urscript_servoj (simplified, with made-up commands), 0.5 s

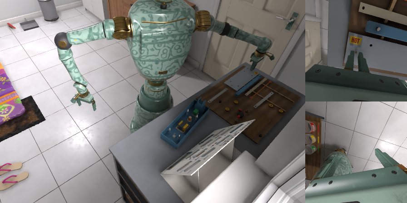R joints -24 86 -50 98 42 -17 89, 102 -523 682, 0 0 -100, -56 -83 0, 110. L joints -40 49 57 79 97 -106 18, 129 707 849, -1 -1 -100, 46 -89 0, 13. Torso joints 344. Base. Camera 1145 -341 1798, -65 18 -73, 24 97 3
right: servoj([-0.4210, 1.4960, -0.8721, 1.7127, 0.7331, -0.3014, 1.5516])
right: rq_move(0)
left: servoj([-0.7011, 0.8582, 0.9910, 1.3821, 1.6943, -1.8514, 0.3126])
left: rq_move(225)
set_torso([0.344])
set_base([0.000, 0.000, 0.0000])

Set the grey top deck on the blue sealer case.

right: servoj([-0.4198, 1.4945, -0.8725, 1.7115, 0.7351, -0.3023, 1.5491])
left: servoj([-0.6640, 0.8444, 0.9540, 1.3546, 1.6523, -1.8149, 0.2799])
set_base([0.000, 0.000, 0.0001])
